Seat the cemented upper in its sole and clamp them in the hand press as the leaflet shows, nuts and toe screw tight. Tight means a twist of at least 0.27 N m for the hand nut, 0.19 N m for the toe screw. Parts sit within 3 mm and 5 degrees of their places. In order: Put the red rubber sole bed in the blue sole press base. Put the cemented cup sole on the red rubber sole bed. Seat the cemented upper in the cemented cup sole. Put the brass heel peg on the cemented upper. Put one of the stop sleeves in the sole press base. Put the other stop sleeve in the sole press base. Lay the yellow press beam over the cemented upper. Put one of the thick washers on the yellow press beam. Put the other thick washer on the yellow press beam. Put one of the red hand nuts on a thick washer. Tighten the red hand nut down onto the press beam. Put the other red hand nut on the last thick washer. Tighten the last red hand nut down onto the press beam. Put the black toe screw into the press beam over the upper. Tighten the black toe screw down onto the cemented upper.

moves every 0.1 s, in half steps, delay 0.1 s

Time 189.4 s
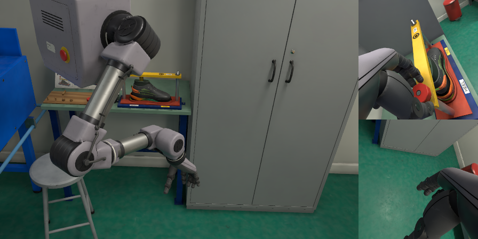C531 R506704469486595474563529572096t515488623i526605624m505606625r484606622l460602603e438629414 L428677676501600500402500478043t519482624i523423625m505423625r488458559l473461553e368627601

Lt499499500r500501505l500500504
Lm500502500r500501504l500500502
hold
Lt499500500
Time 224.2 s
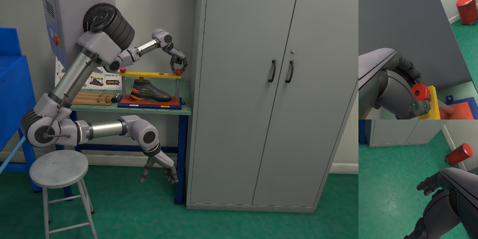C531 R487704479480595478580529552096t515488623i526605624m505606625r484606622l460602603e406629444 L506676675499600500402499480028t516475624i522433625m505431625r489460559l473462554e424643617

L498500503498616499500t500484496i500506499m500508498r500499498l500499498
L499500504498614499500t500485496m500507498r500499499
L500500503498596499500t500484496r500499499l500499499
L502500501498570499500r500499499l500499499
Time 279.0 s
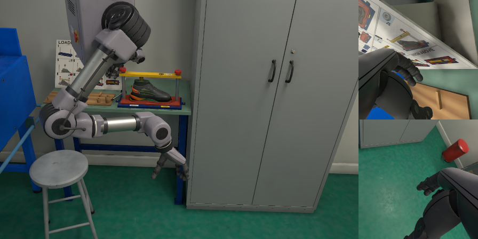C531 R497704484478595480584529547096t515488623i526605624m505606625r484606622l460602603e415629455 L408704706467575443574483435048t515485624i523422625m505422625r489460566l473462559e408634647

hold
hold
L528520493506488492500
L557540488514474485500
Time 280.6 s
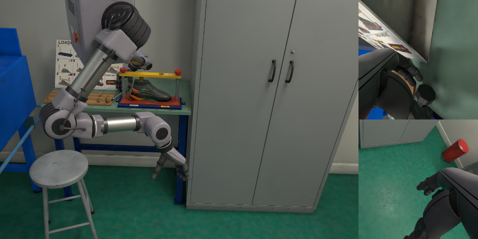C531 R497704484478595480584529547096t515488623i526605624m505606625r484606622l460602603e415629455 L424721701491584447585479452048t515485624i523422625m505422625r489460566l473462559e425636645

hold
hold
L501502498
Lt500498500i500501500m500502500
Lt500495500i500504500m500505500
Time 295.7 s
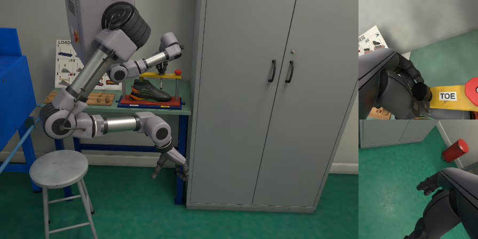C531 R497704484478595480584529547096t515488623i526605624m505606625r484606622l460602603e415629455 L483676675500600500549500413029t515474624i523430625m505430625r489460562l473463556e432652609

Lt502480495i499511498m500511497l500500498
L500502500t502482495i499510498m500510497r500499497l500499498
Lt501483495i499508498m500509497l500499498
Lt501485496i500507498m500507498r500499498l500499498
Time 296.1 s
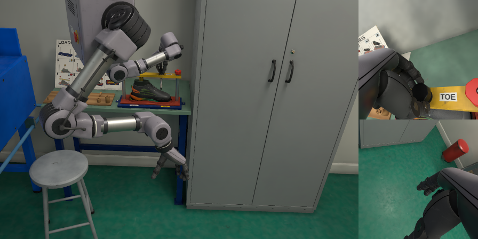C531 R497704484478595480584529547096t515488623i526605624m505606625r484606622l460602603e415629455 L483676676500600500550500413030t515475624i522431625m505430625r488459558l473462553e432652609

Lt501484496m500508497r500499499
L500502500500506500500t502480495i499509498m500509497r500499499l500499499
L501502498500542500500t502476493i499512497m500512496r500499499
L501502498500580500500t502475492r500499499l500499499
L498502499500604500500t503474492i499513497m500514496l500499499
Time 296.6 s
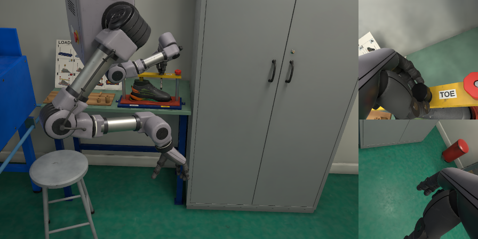C531 R498704484478595480584529547096t515488623i526605624m505606625r484606622l460602603e415629455 L483676675500600500533500406029t514475624i522431625m505430625r488458556l472461551e429653608

L498502499500608500500
L498502499501610498500
L500502497500610497500t503476493i499511497m500512496
L500502497498608499500t503477493i499510497m500510496
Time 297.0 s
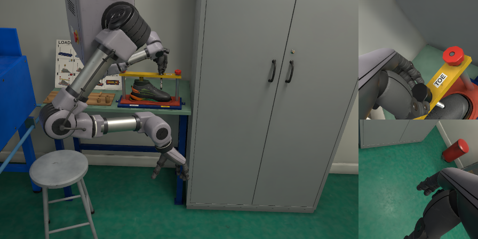C531 R497704484478595480584529547096t515488623i526605624m505606625r484606622l460602603e415629455 L483676675499600501459500409029t514475624i522432625m505431625r488457556l472460550e407652613

L501502498498608499500t502479495i499509498m500509497
L500502497498610499500t502481495i499508498
L500502497497608498500
L498502499497608498500m500508497
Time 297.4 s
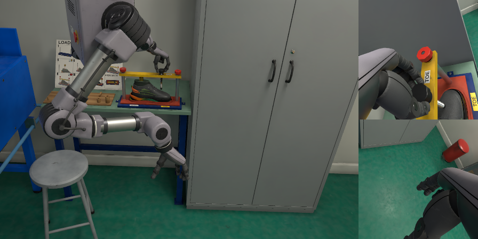C531 R497704484478595480584529547096t515488623i526605624m505606625r484606622l460602603e415629455 L483676675499600501408499461029t514476624i522432625m505431625r488457556l472460550e386636635

L498502499498608499500
L500502500498608499500
L500502500498606499500t502478494i499509498m500509497
L500502500497608500500t502477493i499510498m500510497
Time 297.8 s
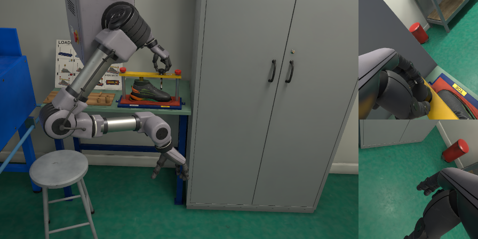C531 R497704484478595480584529547096t515488623i526605624m505606625r484606622l460602603e415629455 L482676675499600501404499526030t515476624i522432625m505431625r488457556l472460550e386621652

L500502500497610500500t502476493
L501502498497610500500i499511497
L501502498497602500500t501482496i499508498m500508498
L502500497499568502500t500494499i500503499m500503499
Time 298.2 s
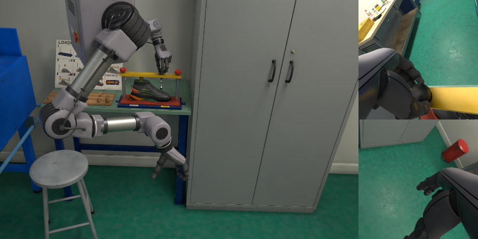C531 R497704484478595480584529547096t515488623i526605624m505606625r484606622l460602603e415629455 L482676676500600501455500589029t515476624i522431625m505431625r488457556l472460550e406628652

L502498497499530502500t500501500i500499500m500499500
hold
L501500498500496500500i500499500m500499500
L501500498500460500500t500499500i500498500m500499500
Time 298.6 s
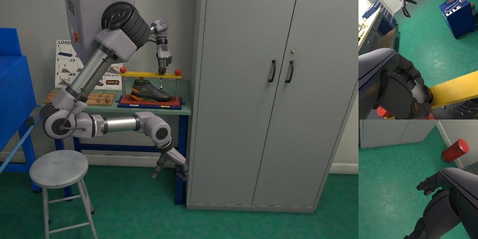C531 R497704484478595480584529547096t515488623i526605624m505606625r484606622l460602603e415629455 L482676675500600500475500597033t515479624i522431625m505430625r488457556l472460550e417631651

L500500497500420500500t500501500i500496500m500497500
L497502498500398500500t500505499i501493500m500493500r500501503l500501503
L500500497500394500500t500505500r500501505l500501504
L501500498500394497500r500501505l500501504
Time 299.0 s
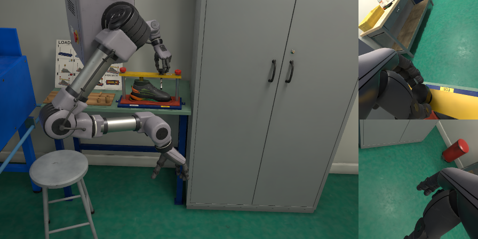C531 R497704484478595480584529547096t515488623i526605624m505606625r484606622l460602603e415629455 L482676675499600501428499569041t515481624i523425625m505425625r488458557l472460552e401627653

L502500497500394497500t500501500r500501506l500501505
L502500497500394497500r500501505l500501504
L505498496501396496500r500501504l500501504
L504498498502396497500
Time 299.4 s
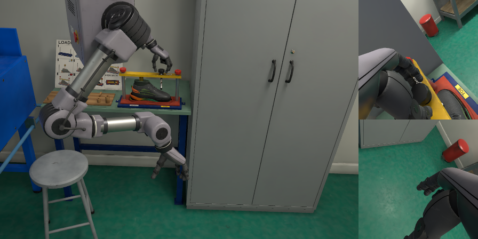C531 R497704484478595480584529547096t515488623i526605624m505606625r484606622l460602603e415629455 L482676675498600499400498502046t515484624i523423625m505423625r489459564l473462558e384621650

L503500500501392498500r500501501
L503500500503392500500
L503500500503392500500r500500501
L503500500502392501500
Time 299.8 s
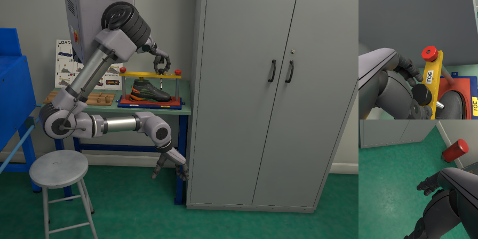C531 R497704484478595480584529547096t515488623i526605624m505606625r484606622l460602603e415629455 L483676675500600499425500433046t515484624i523423625m505423625r489460566l473462559e388639632

L502500501502392501500
L502498501502392501500
L502500501500394503500t500499500i500501500m500502500
L502500501500392503500t500495500i500505500m500505500
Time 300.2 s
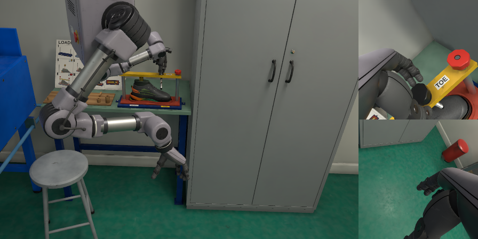C531 R497704484478595480584529547096t515488623i526605624m505606625r484606622l460602603e415629456 L483676675501600499492499400046t515484624i523423625m505423625r489460566l473462559e411652612

L502498501502400504500t500492500i499508500m500508500
L500498500502432504500t500494500i500504500m500505500
Li500504500m500505500
Lt500497500i500504500m500500499
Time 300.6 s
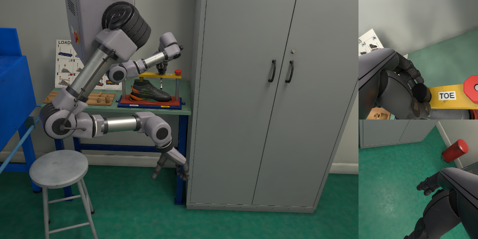C531 R498704484478596480584529547096t515488623i526605624m505606625r484606622l460602603e415629455 L483676676500600500546500411033t515477624i523429625m505428626r489460566l473462559e431653608

Lt500497500
L501500498500506500500t500501500i500501500m500501500
L501500498500540500500t501488497i499507498m500509498r500500498l500500499
L498502499500580500500t502475492i499514496m500516495r500500497l500500497
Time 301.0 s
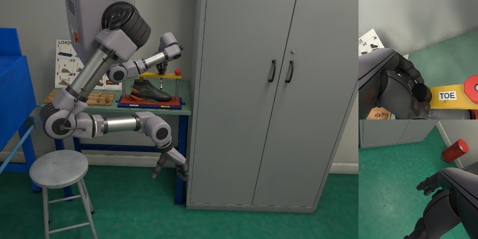C531 R498704484478595480584529547096t515488623i526605624m505606625r484606622l460602603e415629455 L483676676500600500543500410032t515476624i523430626m505428625r489460566l473462559e431652608

L497502498500602500500t503468488i499517495m500518493
L497500498500606500500t502470489i499515496m500516494r500500497
L497500498500606500500t502471490r500500497l500500498
L498500499498608499500t502473491i499513496m500515495l500500498
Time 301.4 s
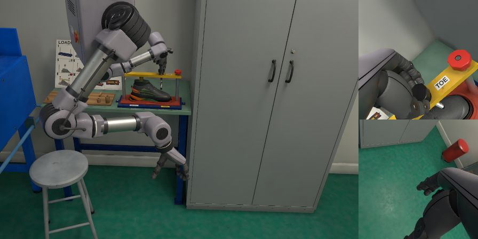C531 R498704484478595480584529547096t515488623i526605624m505606625r484606622l460602603e415629455 L483676675499600500476500403027t516474624i522432625m505431625r489460562l473462556e413653610

L497500500498610499500t502476492i499511497m500513495r500500497l500500498
L497500500498610499500t501479494i499509498m500511497l500499498
L498500499498608499500t501482495i499507498m500510497r500499497l500499498
L497500500498606499500t500484495m500509497r500499497l500499498
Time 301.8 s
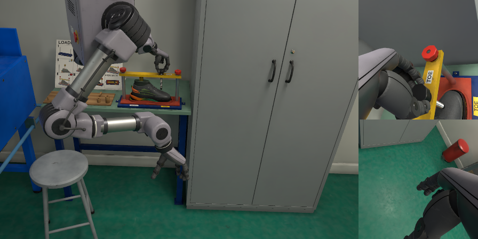C531 R497704484478595480584529547096t515488623i526605624m505606625r484606622l460602603e415629455 L483676675499600500421499439028t516474624i522433625m505431625r489460559l473462554e389641630

L497500500498608499500t500485496i500506498m500508497l500499498
L499500502498604499500t500486497i500505499m500508498r500499498
L498500503498606499500t501482495i500507498m500509497l500499499
L499500504498608499500t501479494i499508498m500510497r500498499
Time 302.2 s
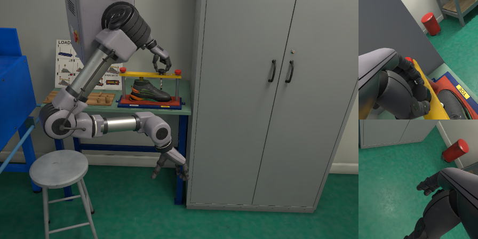C531 R497704484478595480584529547096t515488623i526605624m505606625r484606622l460602603e415629455 L482676675499600501402499517029t515475624i522433625m505431625r488458556l472460551e383622649

L500500503498608499500
L500500503497610500500t501479494i499509498m500511496
L503500502497608500500t501478493
L503500502497602500500t500483496i500507499m500509498
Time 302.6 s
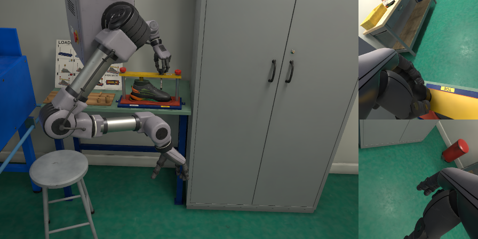C531 R497704484478595480584529547096t515488623i526605624m505606625r484606622l460602603e415629455 L482676675500600501440499580028t516475624i522433625m505431625r488457555l472460551e399626653

L504500501499568502500t500494499i500502499m500503499
L504500498499530502500t499500500i500500499m500499500
L504500498t499500500i500499500
L503500500500496500500t499500500i500499500m500499500
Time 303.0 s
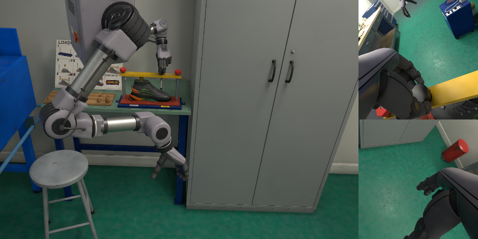C531 R497704484478595480584529547096t515488623i526605624m505606625r484606622l460602603e415629455 L482676675500600500475500597031t517477624i522432624m505430625r488457555l472460551e417631651

L503500500502460501500t499500499i500499500m500499500
L501500498502420501500t499502499i500497500m500497500
L500500497500396500500t499505499i501493500m500493500r500501503l500501502
L500500497500394497500t499506500i501492500r500501505l500502505
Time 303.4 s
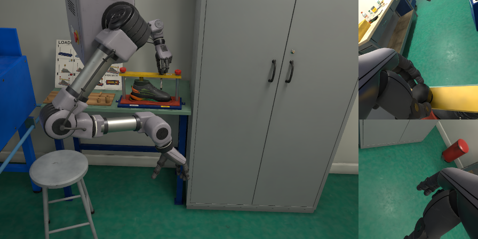C531 R497704484478595480584529547096t515488623i526605624m505606625r484606622l460602603e415629455 L482676675499600501442498582035t516479624i523429625m505428625r488457555l472460551e408629652

L501500498500394497500t499504501i500495501r500501505l501502506
L501500498500392497500r500501505l500501505
L502500497500394497500r500501505l500500504
L504498495501392496500i500501500r500501504l500500502
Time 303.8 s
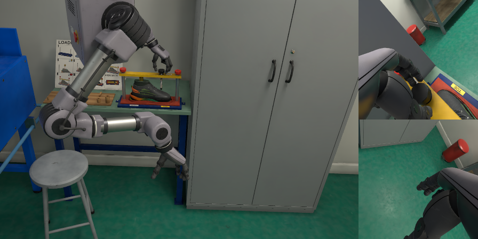C531 R497704484478595480584529547096t515488623i526605624m505606625r484606622l460602603e415629455 L482676675498600500402498520046t515484624i523422626m505423625r488458562l473462558e387621652

L502498497502394497500r500501503
L503500500501392498500r500501502
L503500500501394498500
L504500501501390498500
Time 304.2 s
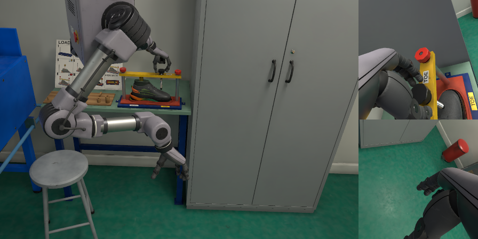C531 R497704484478595480584529547096t515488623i526605624m505606625r484606622l460602603e415629455 L483676675500600499414499449046t515484625i523423626m505423625r489460566l473462559e384633638

L502500501502390501500
L502500501500392503500
L502500501500390503500
L502500501500390503500t500498500i500503500m500502500
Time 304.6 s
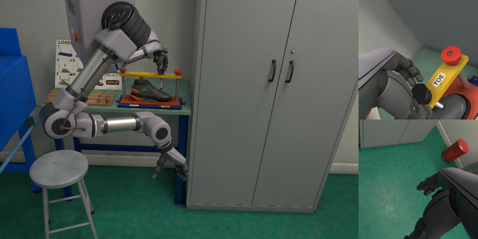C531 R497704484478595480584529547096t515488623i526605624m505606625r484606622l460602603e415629456 L483676675501600499473499404046t515484625i523423626m505423625r489460566l473462559e404651615

L500500500502394504500t500494500i499506500m500505500
L502500501502402504500t500495500m500508500
L503500500500436503500t500495500i499506500m500505500
L500498500500472503500t500495500i500505500m500505500
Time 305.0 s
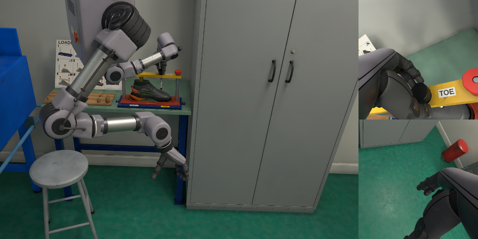C531 R497704484478595480584529547096t515488623i526605624m505606625r484606622l460602603e415629456 L483676676501600500542499409036t515479625i523429626m505428625r489460566l473462559e427653608

Lm500500499
Lt500498499i500503499m500502499
L501500498500506500500t501491498i499507498m500505498r500500498l500500499
L500502497500540500500t501484495i499511497m500510497r500500497l500500497
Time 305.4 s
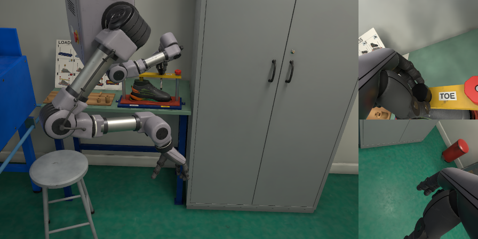C531 R497704484478595480584529547096t515488623i526605624m505606625r484606622l460602603e415629455 L483676676500600500546500411031t515476624i522430626m505428625r489460566l473462559e431652608

L500502497500580500500t502477493i499515496m500513496
L497500498500600500500t502477493m500513496r500500497
L497500498500606500500i499514496m500513496r500500497l500500498
L497500498500610500500l500500498
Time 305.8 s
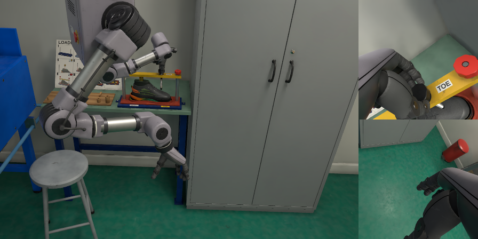C531 R498704484478595480584529547096t515488623i526605624m505606625r484606622l460602603e415629455 L483676675500600500495500400027t516474624i522433625m505430625r489460562l473462556e419653608

L497500498500610500500t501479494i499512497m500511497r500500497l500500498
L498500499498606499500t501481494i499511497m500510497l500499498
L498500499498608499500t500482495i499510497m500509497r500499497l500499498
L497500500498608499500t500484496i499509498m500508498l500499498
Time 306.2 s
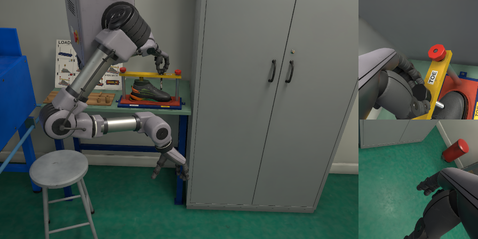C531 R497704484478595480584529547096t515488623i526605624m505606625r484606622l460602603e415629455 L483676675499600500434499424027t516474624i522433625m505431625r489460559l473462554e395646623

L497500500498608499500t500485496i499508498m500507498r500499498l500499498
L497500500498608499500t500486496i500507498m500506498r500499498
L497500500498606499500t500486497l500499499
L498500503498606499500t500487497r500499499
